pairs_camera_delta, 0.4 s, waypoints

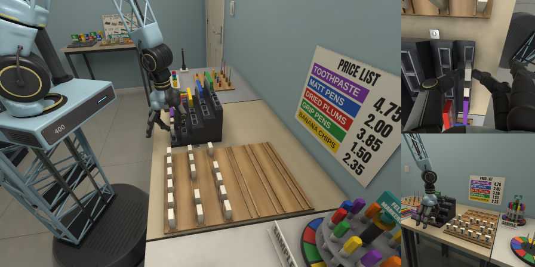R -120 -32 807, 9 78 62, -99 16 -6, 12, tips 0 -19 175, 30 97 176, 0 17 178, -30 95 176. Base. Camera 525, -3 -79 -61

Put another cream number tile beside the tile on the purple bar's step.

position x=-1 y=-6 z=-5 grip=+9 thumb thumb_x=+0 thumb_y=-6 thumb_z=+0 index index_x=+0 index_y=+0 index_z=+0 middle middle_x=+0 middle_y=+3 middle_z=+0 ring ring_x=+0 ring_y=+0 ring_z=+0 | base forward=+0 left=+0 turn_left=+0.0
